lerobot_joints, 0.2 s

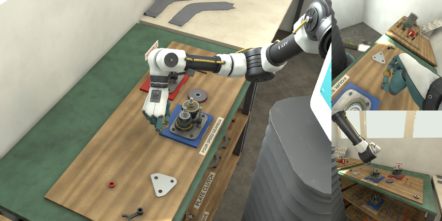R joints 9 33 98 71 -91 -48, 398 -292 135, -17 9 -98, 47 88 0, 11, tips 17 29 106, 18 65 107, 6 45 63, -10 43 56, -22 42 51. Torso joints 440. Camera 523 568 1074, -10 -70 -70, -99 14 1
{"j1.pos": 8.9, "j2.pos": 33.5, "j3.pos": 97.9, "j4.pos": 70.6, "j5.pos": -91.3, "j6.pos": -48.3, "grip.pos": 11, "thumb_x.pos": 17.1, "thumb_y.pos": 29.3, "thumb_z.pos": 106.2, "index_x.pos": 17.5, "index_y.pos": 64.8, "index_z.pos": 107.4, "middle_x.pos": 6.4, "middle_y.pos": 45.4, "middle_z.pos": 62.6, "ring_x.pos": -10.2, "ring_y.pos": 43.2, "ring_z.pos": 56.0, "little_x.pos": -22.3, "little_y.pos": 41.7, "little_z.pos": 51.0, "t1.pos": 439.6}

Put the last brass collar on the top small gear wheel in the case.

{"j1.pos": 4.7, "j2.pos": 43.6, "j3.pos": 97.8, "j4.pos": 82.3, "j5.pos": -93.0, "j6.pos": -58.1, "grip.pos": 0, "thumb_x.pos": 17.4, "thumb_y.pos": 36.7, "thumb_z.pos": 103.0, "index_x.pos": 18.9, "index_y.pos": 57.4, "index_z.pos": 103.8, "middle_x.pos": 6.4, "middle_y.pos": 45.4, "middle_z.pos": 62.5, "ring_x.pos": -10.3, "ring_y.pos": 43.0, "ring_z.pos": 56.2, "little_x.pos": -21.6, "little_y.pos": 41.9, "little_z.pos": 51.6, "t1.pos": 439.6}
